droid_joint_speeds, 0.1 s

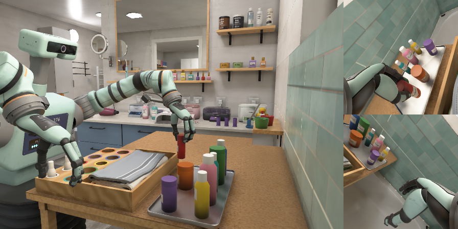R joints 108 101 -77 116 -116 79 -159, 530 -338 142, 0 0 -100, 100 0 0, 66, tips 13 0 104, 18 78 105, 3 78 105. L joints 125 48 -93 80 111 -65 55, 648 35 133, 0 0 -100, -91 42 0, 19, tips 13 -22 104, 18 -54 106, 3 -53 105. Torso joints 145. Base. Camera 859 -653 307, -33 93 -14, 94 33 0

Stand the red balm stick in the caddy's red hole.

[0.00, 0.00, 0.00, 0.00, 0.00, 0.00, 0.00, 0.18, 0.000, 0.000, 0.000, 0.000, 0.000, 0.000, 0.000, 0.000, 0.000, 0.17, 0.21, -0.02, 0.63, -0.13, -0.01, 0.42, 0.94, 0.000, 0.000, 0.000, 0.000, 0.000, 0.000, 0.000, 0.000, 0.000, 0.000, 0.000, 0.000, 0.00]
